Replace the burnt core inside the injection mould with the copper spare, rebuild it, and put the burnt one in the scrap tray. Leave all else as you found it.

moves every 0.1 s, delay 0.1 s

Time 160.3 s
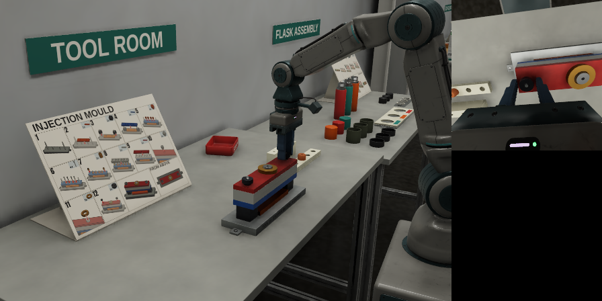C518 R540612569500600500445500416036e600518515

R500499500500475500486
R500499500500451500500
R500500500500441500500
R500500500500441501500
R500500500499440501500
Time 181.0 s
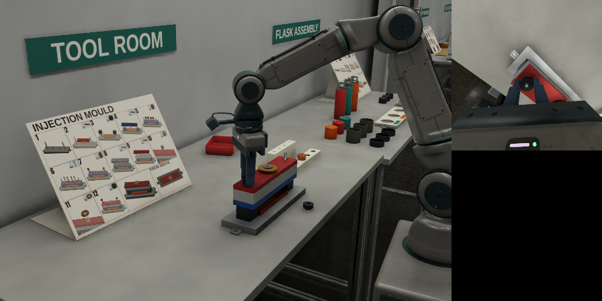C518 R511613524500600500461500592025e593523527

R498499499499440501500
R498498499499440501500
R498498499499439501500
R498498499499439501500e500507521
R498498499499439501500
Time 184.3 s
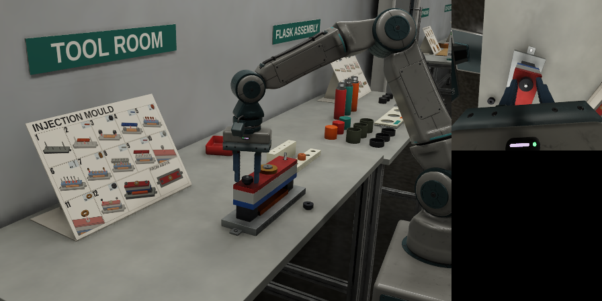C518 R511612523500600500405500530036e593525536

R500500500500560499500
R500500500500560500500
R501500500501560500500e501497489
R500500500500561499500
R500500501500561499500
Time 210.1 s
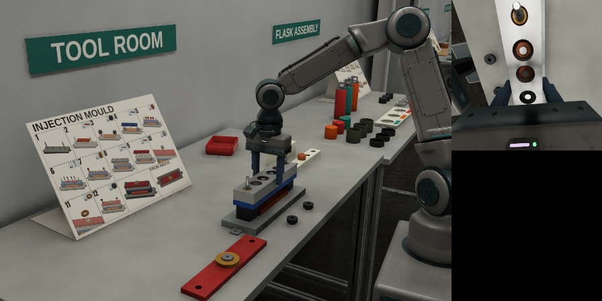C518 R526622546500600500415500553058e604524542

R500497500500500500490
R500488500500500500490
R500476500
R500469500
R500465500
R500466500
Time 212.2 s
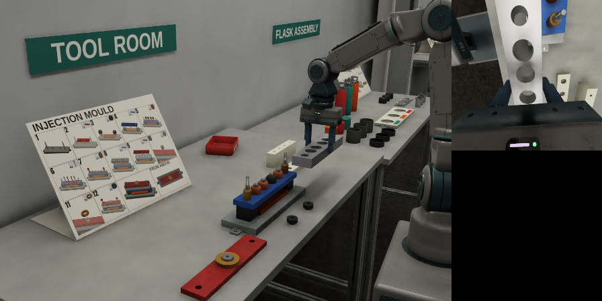C518 R569615588500600500415501552058e626519535

R518534535
R513538528
R507535517
R503529507
R500520501
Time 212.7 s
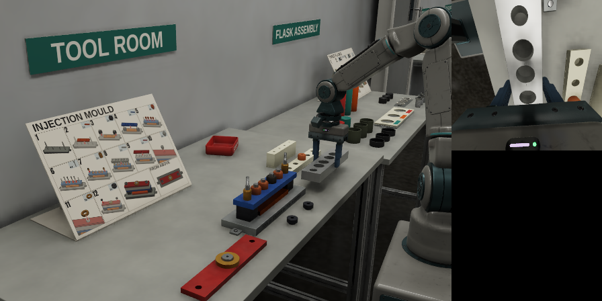C518 R577632603501600500415501553058e628525551

R499513500
R499505499500500501500
hold
hold
R500497500500500500500
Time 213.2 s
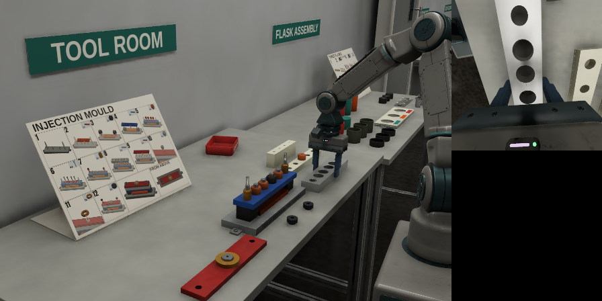C518 R577639603500600500415500552058e628528555

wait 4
R500500500500500500520
R500501500
hold
hold
R500495499
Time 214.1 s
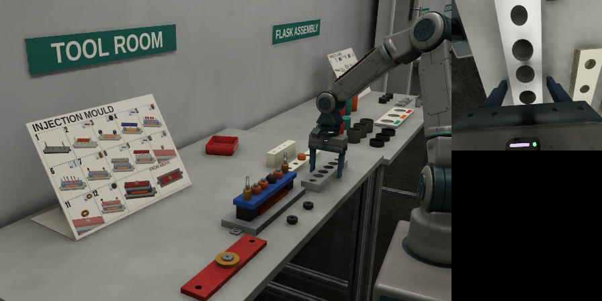C518 R577639603500600500415500552078e628528555

R500484499
R496472496
R490463489
R481463479
R471471469
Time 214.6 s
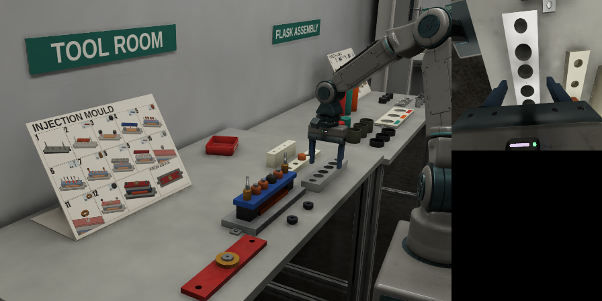C518 R574627600500600500415500553078e627523545

R464480462
R462485459
R462486458
R461487458
R462487459
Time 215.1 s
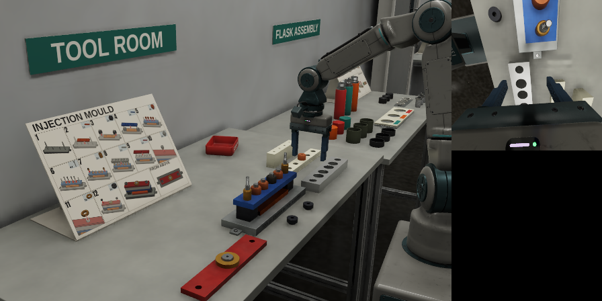C518 R557618582500600500415500553078e621519536

R462486459e489499496
R462487458e488501500
R461490458
R465499462
R473514471
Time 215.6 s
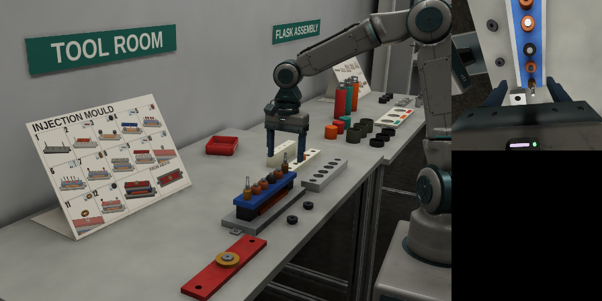C518 R537611560500600500415500553078e614519534

R483524482
R492525492
R498519498
R500514500
R500510500500500500500
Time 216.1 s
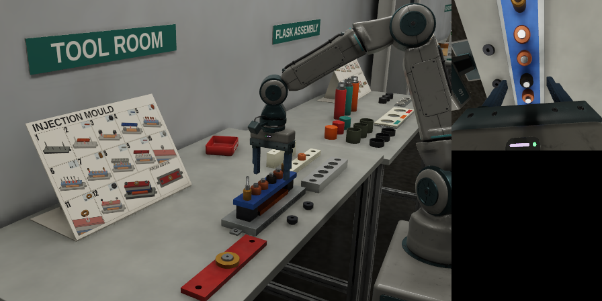C518 R529621552500600500415500553078e606523539

hold
hold
hold
hold
R500500500500500500460
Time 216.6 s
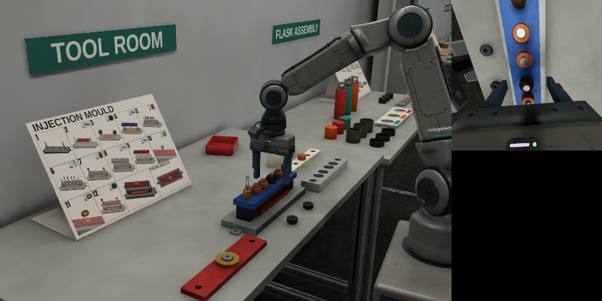C518 R529623551500600500415500553078e605523541

R500500500500500500460
R500500500500500500460
R500500500500500500476
hold
hold
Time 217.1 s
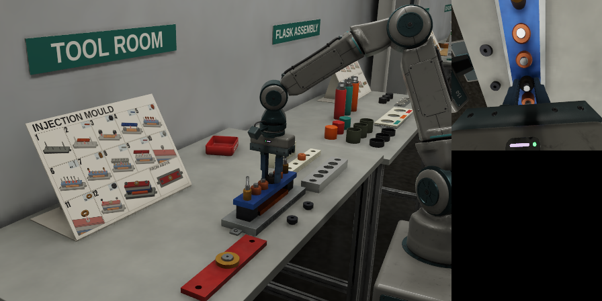C518 R529623551500600500415500553027e605523541

R500499500
R500491500
R501482500
R501475500
R500473501
R500470510
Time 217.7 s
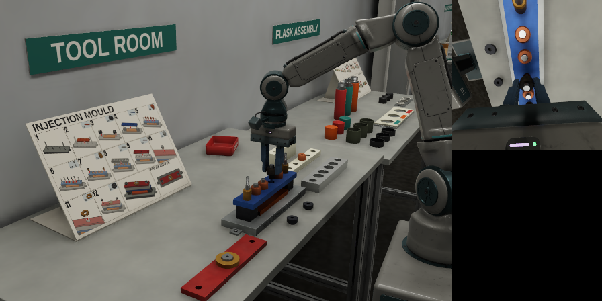C518 R529616551500600500415500553027e607522537

R502470521
R504479535
R506491547e504507521
R509500553e503510527
R511504554e504511526
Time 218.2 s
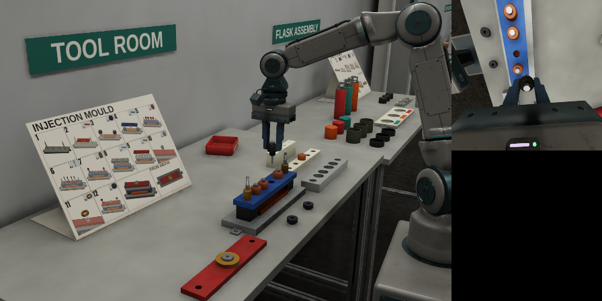C518 R531606571500600500415500553027e611523542

R514505552e504510524
R516505552e505510523
R519505551e507510522
R521505550
R524505549
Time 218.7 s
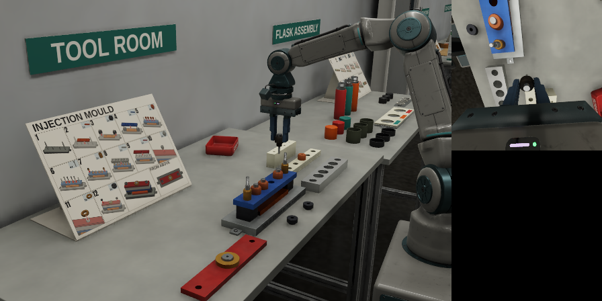C518 R540608598500600500415500553027e614529555

R526507547
R527512544
R527518541
R522528532
R516537521
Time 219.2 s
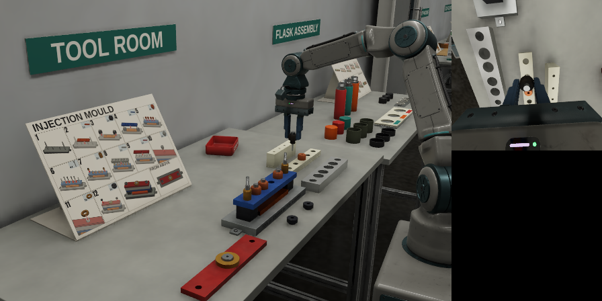C518 R553615618500600500415500553027e618534563

R508537509
R503530503
R500517500
hold
R500500499
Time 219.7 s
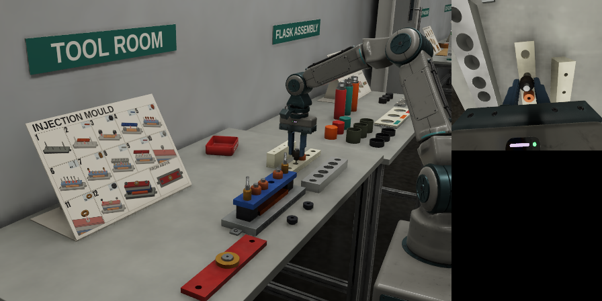C518 R556630622500600500415500553027e618539569

hold
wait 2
R499501500
R499504500
R499505501
R499505500
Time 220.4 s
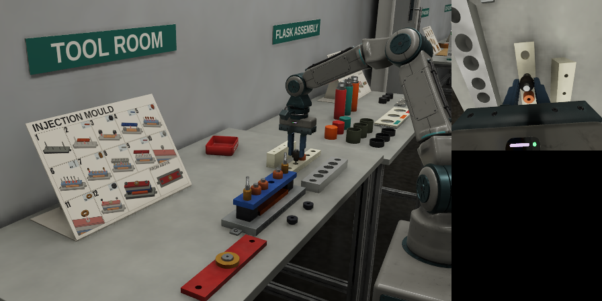C518 R556630622500600500415500553027e618539570

R499505500
R500505500e503503504
R500505500e503503503
R501505500
R500505499
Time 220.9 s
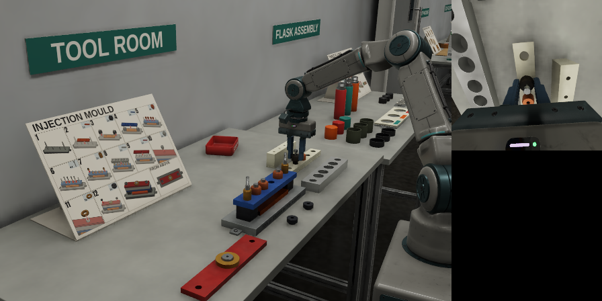C518 R556633622500600500415500553027e618541571

R500504500
R500504500
R500504500
R500503499
hold
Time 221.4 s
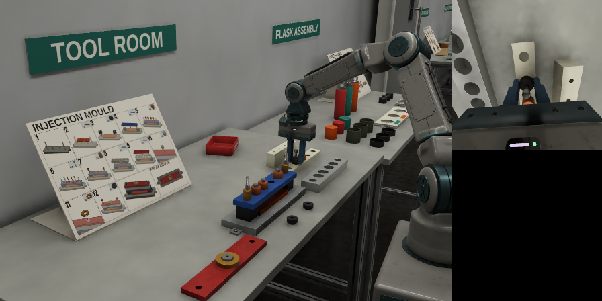C518 R556636622500600500415500553027e618541572

hold
hold
R500500500500500501515
R500498500500500501513
R500489500
R500480501
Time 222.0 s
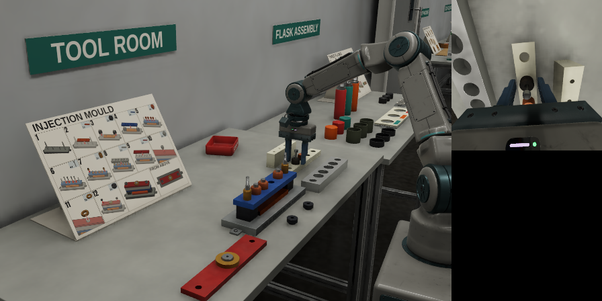C518 R556636622500600500415500553040e618541572

R501476501
R501479500
R500487500
hold
hold
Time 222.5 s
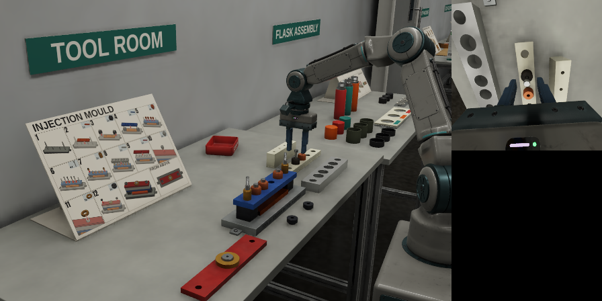C518 R556626622499600500415499553040e619538569

R500500500
R500499500500500500468
hold
R500500500
hold
R500499500
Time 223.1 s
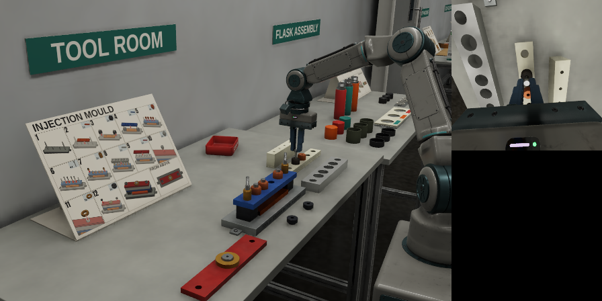C518 R556626622499600500415499553012e619538569

R500490500
R500481500
R500474500
R501472501
R505473507
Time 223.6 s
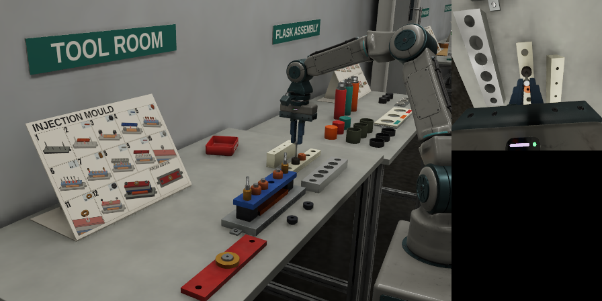C518 R556618622499600500415499553012e619536567

R509479514
R513493523
R515506526
R512514519
R506515509
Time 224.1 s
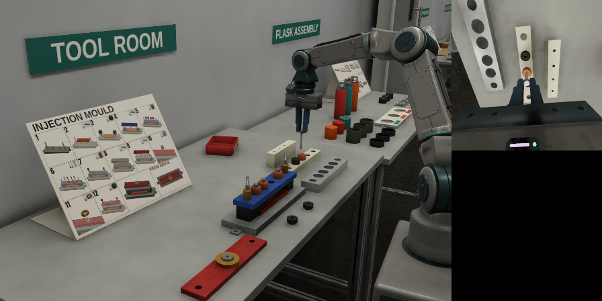C518 R562614632499600499415500553012e621539569

R501509502
hold
R500500500
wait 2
R500501500
hold
R500503500
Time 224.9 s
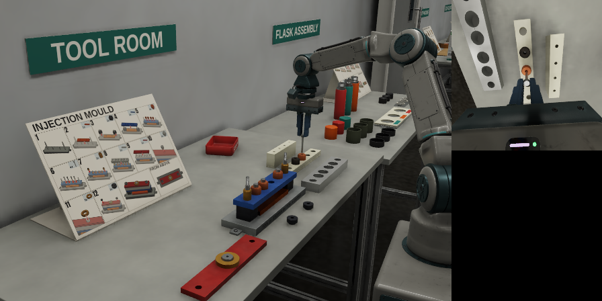C518 R562616633499600500415500553012e621539570

R500505500
R500506499
R500505499
R500505500
R500505500
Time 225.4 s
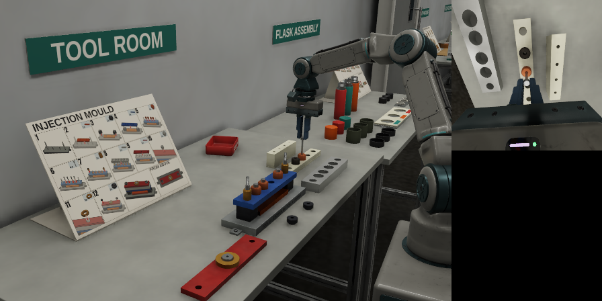C518 R562618633500600500415500553012e621540571

R500505500e502503503
R500505500e502503503
R501505500e501502503
R500505500
R500505500
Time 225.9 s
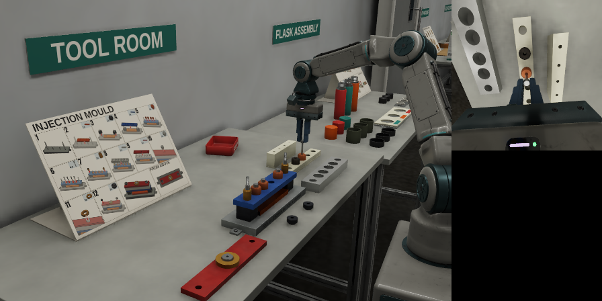C518 R562622633500600500415500553012e622541572

R500505500
R500505500
R500505499
R500506499
R500505500
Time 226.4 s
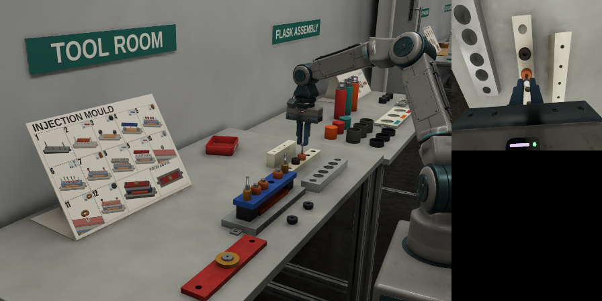C518 R562624633500600500415500553012e622541573

hold
hold
hold
R500500500500500500529
R500499500
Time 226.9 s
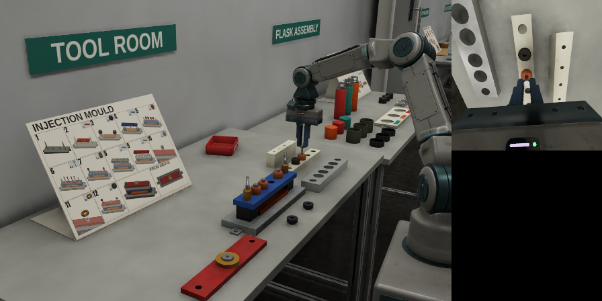C518 R562625633499600500415500553013e622542573

hold
hold
R500506500
R500516500
R500523500
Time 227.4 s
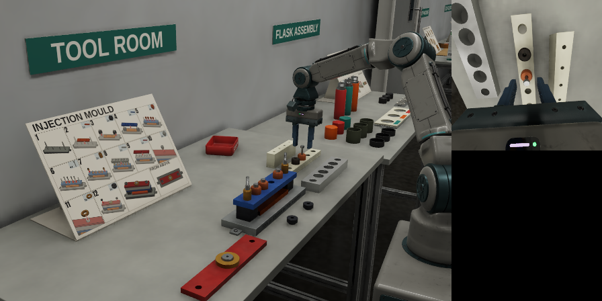C518 R562628633499600500415500553041e621543574

R501524500
R501518499
hold
hold
hold
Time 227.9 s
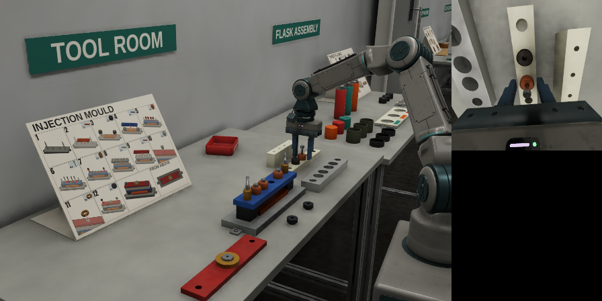C518 R562635633500600500415500552041e621545576

R500500500
R500500500500501500481
hold
hold
R500500500
R500498500
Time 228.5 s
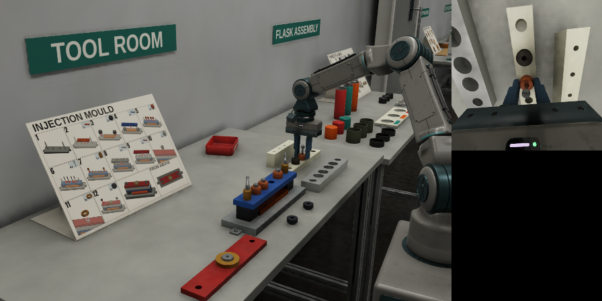C518 R562635633499600500415500553027e621545576

R500490500500499500493
R499480500500499500504
R500474500
R499471499
R494467493
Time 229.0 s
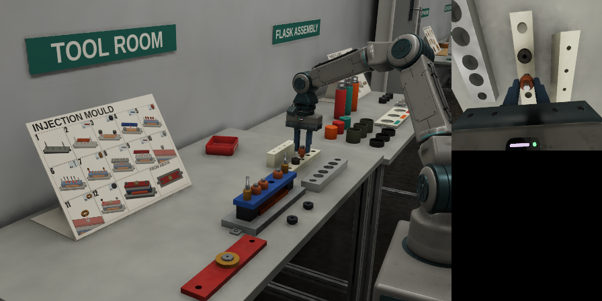C518 R562629633500600500415500553027e621543574

R488465484
R480471472
R474480462e492486482
R471487456e491486481
R472490454e491486480
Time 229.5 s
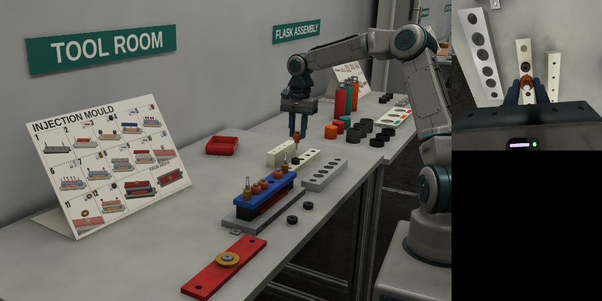C518 R555614622499600500415499553027e619535565

R474491452e491486479
R476492452e491487479
R478492451e492488478
R479491450e492488478
R481491449500500499500e493488477
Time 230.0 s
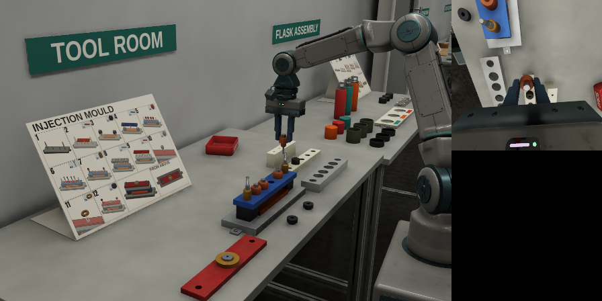C518 R541610597499600500415499553027e614528554

R483491449
R485492448
R486492448
R489494448
R491498449
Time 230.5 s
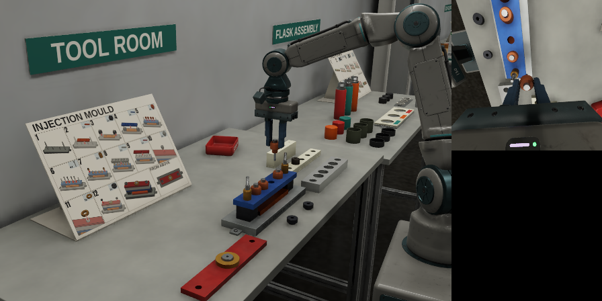C518 R532605570500600501415500553027e611522541

R493511458
R495523470
R498531485
R500529495
R500518500
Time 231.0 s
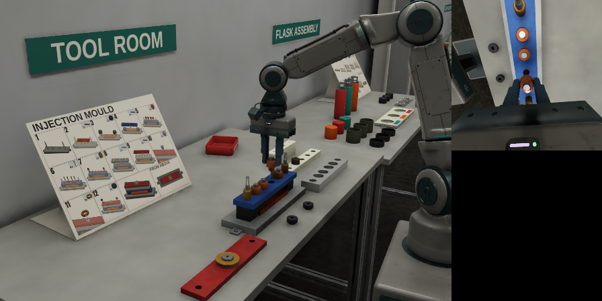C518 R529613552500600500415500553027e608521536

hold
hold
hold
hold
hold
R500501500
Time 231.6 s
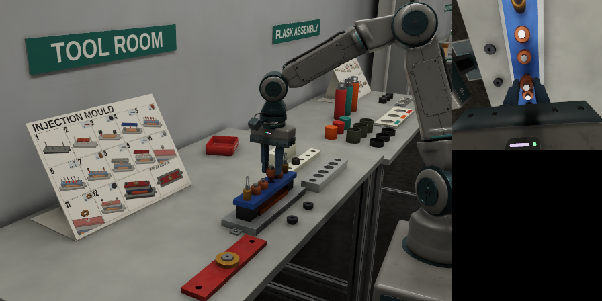C518 R529618552500600500415500553027e607522538

R500502500
R500503500
R500503500
R500503500
R500504500
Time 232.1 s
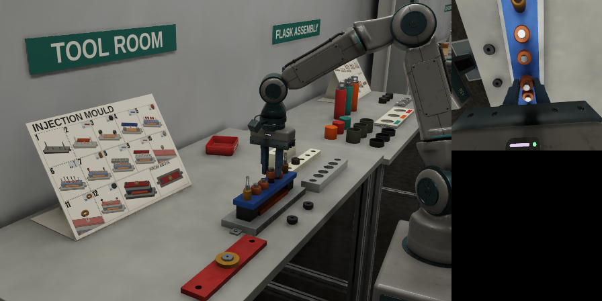C518 R529619552500600500415500553027e606522539

R500505500e500502505
R500505500
R501505500
R500505500
R500505500
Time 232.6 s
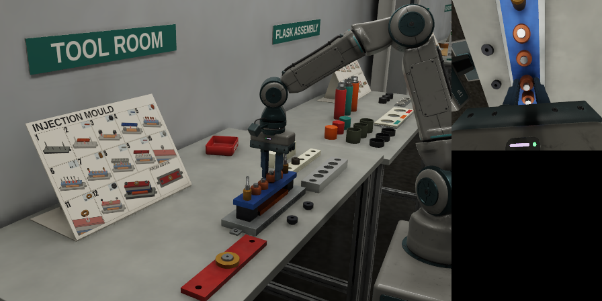C518 R529622552500600500415500553027e606523540

R500504500
hold
hold
R500501500500500500540
R500499500500500500540
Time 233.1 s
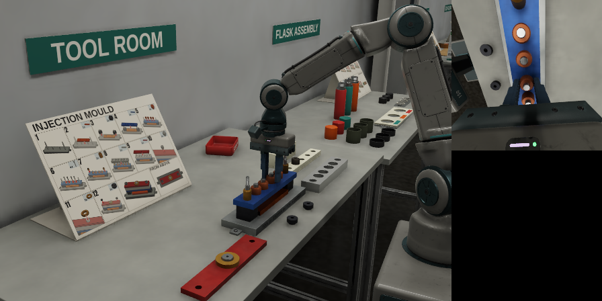C518 R529623552500600500415500553030e606523541

R500488500500500500533
R501476501
R508470507
R516473517
R526487529
